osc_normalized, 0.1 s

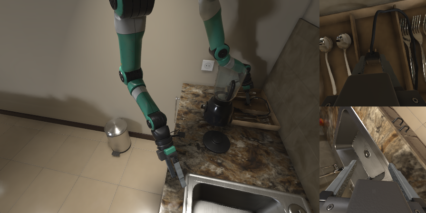R 262 -283 309, 64 -21 -74, -70 26 -67, 80. L 287 493 237, 39 17 -91, 42 -91 1, 36. Base. Camera 382 -511 922, -50 54 -68, 74 67 -1

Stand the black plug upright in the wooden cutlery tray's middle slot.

[0.000, 0.000, 0.000, 0.000, 0.000, 0.000, -1.00, 0.006, 0.003, -0.004, 0.039, -0.085, -0.002, 0.16, 0.000, 0.000, 0.000]
